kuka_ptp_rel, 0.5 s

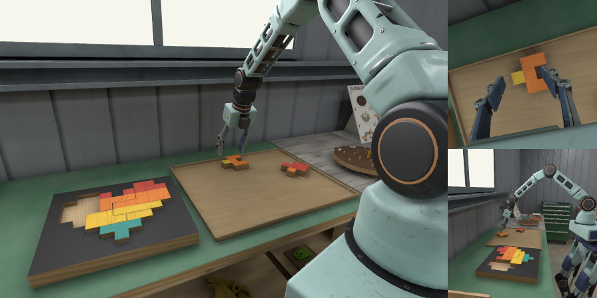R joints 28 47 9 87 -8 27 -1, 643 -237 82, 33 -9 -94, -26 -96 0, 75. Torso joints 413. Camera -15 362 438, 70 -60 -37, -64 -77 3

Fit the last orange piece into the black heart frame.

PTP_REL {A1 0.03, A2 0.33, A3 -0.03, A4 -0.06, A5 -0.02, A6 -0.25, A7 -0.05}
